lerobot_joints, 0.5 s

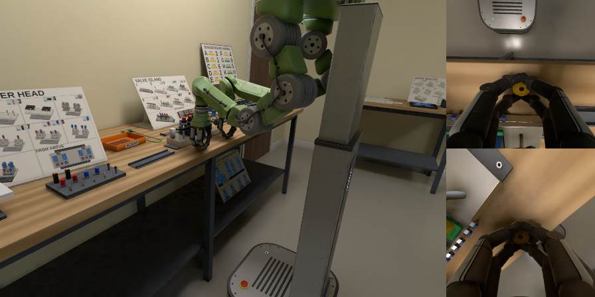R joints -16 -39 88 54 134 128 -75, 419 -101 18, 0 0 -100, -71 -71 0, 0, tips 20 -4 146, 18 6 147, -18 3 145, -18 -3 146. L joints -14 -30 68 72 124 143 48, 417 111 19, 0 0 -100, 0 100 0, 0, tips 20 4 146, 18 -3 146, -18 -5 146, -18 7 147. Torso joints 718. Base. Camera -240 965 397, 50 -80 -34, -84 -55 4
{"right_j1.pos": -16.0, "right_j2.pos": -38.8, "right_j3.pos": 87.6, "right_j4.pos": 53.7, "right_j5.pos": 134.1, "right_j6.pos": 128.2, "right_j7.pos": -75.0, "right_grip.pos": 0, "right_thumb_x.pos": 19.8, "right_thumb_y.pos": -3.5, "right_thumb_z.pos": 145.9, "right_index_x.pos": 18.4, "right_index_y.pos": 6.2, "right_index_z.pos": 146.8, "right_middle_x.pos": -18.4, "right_middle_y.pos": 2.7, "right_middle_z.pos": 144.8, "right_ring_x.pos": -18.4, "right_ring_y.pos": -3.1, "right_ring_z.pos": 145.9, "left_j1.pos": -14.5, "left_j2.pos": -30.1, "left_j3.pos": 68.3, "left_j4.pos": 72.2, "left_j5.pos": 124.0, "left_j6.pos": 142.7, "left_j7.pos": 48.3, "left_grip.pos": 0, "left_thumb_x.pos": 19.7, "left_thumb_y.pos": 3.6, "left_thumb_z.pos": 145.5, "left_index_x.pos": 18.4, "left_index_y.pos": -2.6, "left_index_z.pos": 145.9, "left_middle_x.pos": -18.4, "left_middle_y.pos": -4.5, "left_middle_z.pos": 146.3, "left_ring_x.pos": -18.4, "left_ring_y.pos": 7.2, "left_ring_z.pos": 146.7, "t1.pos": 717.8, "forward.pos": 0.0, "left.pos": 0.0, "turn_left.pos": 0.0}

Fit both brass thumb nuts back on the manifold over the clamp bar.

{"right_j1.pos": -15.3, "right_j2.pos": -34.1, "right_j3.pos": 90.6, "right_j4.pos": 54.3, "right_j5.pos": 123.7, "right_j6.pos": 143.2, "right_j7.pos": -99.0, "right_grip.pos": 0, "right_thumb_x.pos": 18.1, "right_thumb_y.pos": 7.0, "right_thumb_z.pos": 140.6, "right_index_x.pos": 18.4, "right_index_y.pos": -11.2, "right_index_z.pos": 137.3, "right_middle_x.pos": -18.4, "right_middle_y.pos": -10.9, "right_middle_z.pos": 137.2, "right_ring_x.pos": -18.4, "right_ring_y.pos": 13.0, "right_ring_z.pos": 137.3, "left_j1.pos": -14.1, "left_j2.pos": -32.1, "left_j3.pos": 80.8, "left_j4.pos": 66.2, "left_j5.pos": 115.7, "left_j6.pos": 152.9, "left_j7.pos": 64.2, "left_grip.pos": 0, "left_thumb_x.pos": 18.7, "left_thumb_y.pos": -5.4, "left_thumb_z.pos": 141.5, "left_index_x.pos": 18.4, "left_index_y.pos": 12.4, "left_index_z.pos": 137.9, "left_middle_x.pos": -18.4, "left_middle_y.pos": 10.5, "left_middle_z.pos": 138.3, "left_ring_x.pos": -18.4, "left_ring_y.pos": -9.8, "left_ring_z.pos": 138.7, "t1.pos": 719.5, "forward.pos": 0.0, "left.pos": 0.0, "turn_left.pos": 0.0}
